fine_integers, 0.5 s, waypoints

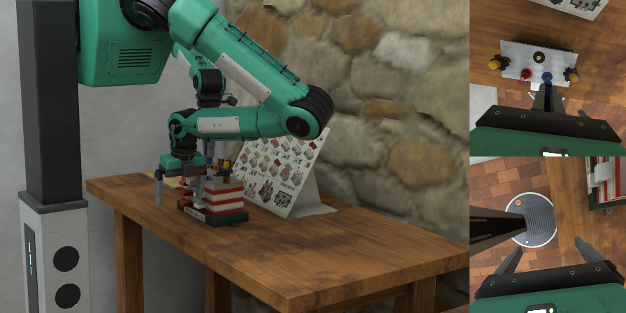R 198 -66 946, -1 19 -98, 100 0 -1, 110. L 371 76 1024, 0 0 -100, 0 -100 0, 12. Base. Camera -639 -1700 1457, 51 83 -21, 85 -53 0
19816,-6595,94602,-21139,-21217,-1865,10974,37073,7554,102401,-31377,54,31,1223,0,0,0

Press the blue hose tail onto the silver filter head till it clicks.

19841,-6596,94610,-21147,-21222,-1855,11000,37039,7707,102056,-31399,59,10,24,-3,18,-3
